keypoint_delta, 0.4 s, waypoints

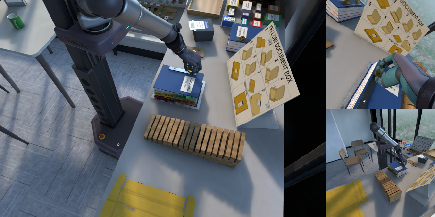R 122 773 720, 0 100 1, 97 0 -23, 18, tips 14 29 125, 24 62 126, 6 62 126, -10 40 66, -21 39 60. Base. Camera 882, -1 84 54, 100 2 0

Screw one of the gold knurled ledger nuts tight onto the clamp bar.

R501501500528500509471499489t504525490i498487495m499490495r500500495l502501495 B500500500
